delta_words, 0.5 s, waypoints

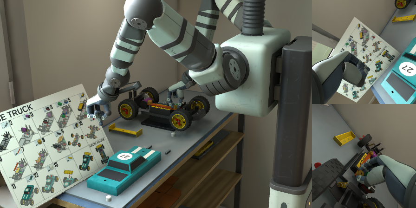R 72 662 1778, 0 100 0, -86 0 51, 11, tips 12 27 104, 20 51 105, 5 50 106, -9 35 48. L -182 560 1356, -1 100 0, 77 0 -64, 0, tips 18 -37 68, 14 -40 105, 5 -36 62, -8 -34 56. Base. Camera 772, 0 35 94, 100 1 0

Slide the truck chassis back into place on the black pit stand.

R right 1 near 1 tipaway 0 open 13t500493500i500507499m500508499r500499503 L right 0t499500500i500500500m500500500r500500500 B500500500
